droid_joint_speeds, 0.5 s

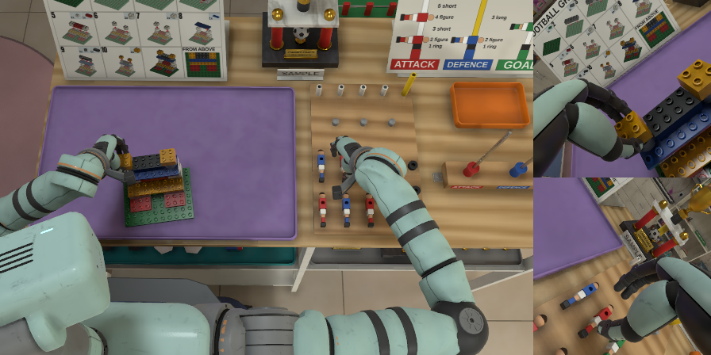R joints 5 80 -8 113 86 -57 25, 435 -400 923, 0 0 -100, 95 30 0, 39, tips 13 13 104, 20 65 105, 5 65 105. L joints 39 28 -41 126 64 -134 120, 429 77 938, 2 -13 -99, -99 -15 0, 26, tips 12 -19 104, 20 -58 106, 6 -58 105. Torso joints 272. Base. Camera 19 -237 1949, 35 0 -94, 1 -100 0

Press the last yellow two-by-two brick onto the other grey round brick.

[0.01, 0.00, -0.01, -0.01, 0.00, 0.00, 0.00, 0.51, 0.000, 0.000, 0.000, 0.000, 0.000, 0.000, 0.000, 0.000, 0.000, -0.02, 0.02, -0.02, -0.01, -0.07, 0.08, -0.04, 0.86, 0.002, -0.001, 0.000, 0.000, 0.000, 0.000, 0.000, 0.000, 0.000, 0.000, 0.000, 0.000, 0.000]
